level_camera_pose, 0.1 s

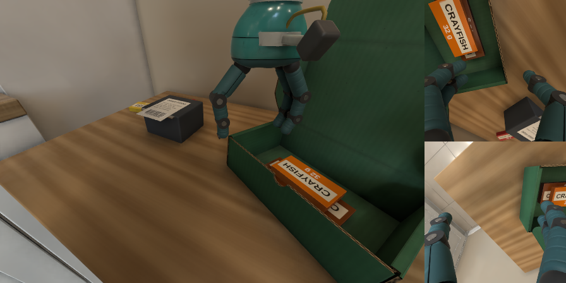R 251 97 2, -2 100 4, -51 -5 86, 126, tips 0 -75 146, 12 74 147, -12 74 146. L 66 126 224, 0 100 0, -97 0 -23, 84, tips 0 51 145, 12 -50 146, -12 -50 146. Base. Head 46 35. Camera 240, 0 57 82, 100 0 0
R563524250498600504449495586126t500500500i500500500m500500500 L517531306500600500403500477084t500500500i500500500m500500500 B500500500 E500500

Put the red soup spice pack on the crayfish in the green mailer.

R563524251t500499500m500500501 L510531316500600500400500492085
